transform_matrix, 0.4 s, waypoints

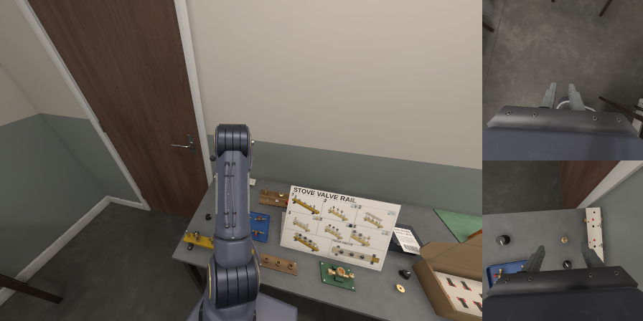R 302 -662 144, 34 -16 -93, 5 -98 19, 72. L 415 296 133, 35 10 -93, 26 -97 0, 24. Base. Head -71 39. Camera -1 -82 798, 25 -74 -62, -95 -32 0
right matrix: 0.939 0.051 0.339 0.302 0.111 -0.981 -0.160 -0.662 0.325 0.188 -0.927 0.144; gripper: 0.072
left matrix: 0.902 0.258 0.345 0.415 0.239 -0.966 0.096 0.296 0.359 -0.004 -0.933 0.133; gripper: 0.024
base: 0.000 0.000 0.000
head: -1.246 0.673

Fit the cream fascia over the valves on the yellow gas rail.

right matrix: 0.893 0.066 0.445 0.289 0.094 -0.995 -0.041 -0.798 0.440 0.079 -0.895 0.049
left matrix: 0.902 0.258 0.346 0.415 0.239 -0.966 0.097 0.295 0.359 -0.005 -0.933 0.133
